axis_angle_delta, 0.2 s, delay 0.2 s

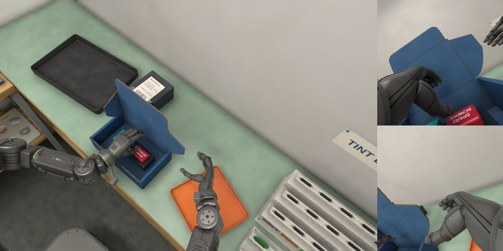R 622 -269 162, 17 94 -31, 99 -17 4, 67, tips 13 0 104, 18 79 105, 3 79 105, -11 80 102, -23 80 90. L 588 -65 107, 74 -22 -63, -66 -4 -75, 55, tips 13 -5 104, 18 -73 105, 3 -73 105, -10 -74 102, -23 -75 92. Base. Camera 318 -401 981, 44 24 -87, 59 -81 7

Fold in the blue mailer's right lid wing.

right position: 6.8 -0.1 -1.6; rotation: 0.62 0.50 -0.60 3.9; gripper: 6.7; thumb: 0.0 -0.1 0.0; index: 0.0 0.0 0.0; middle: 0.0 0.0 0.0; ring: 0.0 0.0 0.0; little: 0.0 0.1 -0.1
left position: 0.0 0.0 0.0; gripper: 5.5; thumb: 0.0 0.1 0.0; index: 0.0 0.0 0.0; middle: 0.0 -0.1 0.0; ring: 0.0 0.0 0.0; little: 0.0 0.0 0.0
base: 0.0 0.0 0.0
